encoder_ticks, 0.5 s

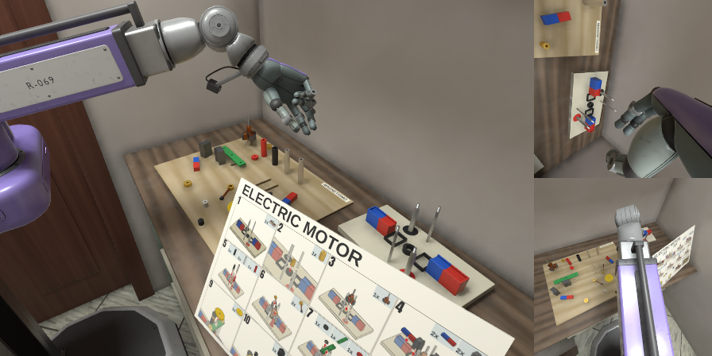R joints 20 100 32 -22 -56 -58, 619 -303 321, 0 -84 -55, 90 24 -37, 30, tips 15 25 122, 24 70 123, 6 70 123, -8 31 79, -18 32 70. Torso joints 696. Base. Camera 285 -751 584, 41 72 -57, 86 -51 -3
2273,3186,32,1801,1410,1385,30,15,25,122,24,70,123,6,70,123,-8,31,79,-18,32,70,696,0,0,2048

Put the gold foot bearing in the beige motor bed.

2280,3202,70,1902,1292,1643,30,15,26,122,24,71,123,6,71,123,-9,31,77,-18,32,70,696,0,0,2048
